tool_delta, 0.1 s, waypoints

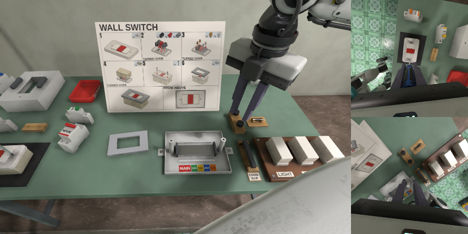R 169 310 297, 0 100 0, 69 0 -72, 26. L -445 310 225, 0 100 0, -32 0 95, 25. Base. Head -25 48. Camera 457, 0 74 67, 100 0 0

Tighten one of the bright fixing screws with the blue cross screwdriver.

R500499500500500501500 L500500496500500500475 B500500500 E500500
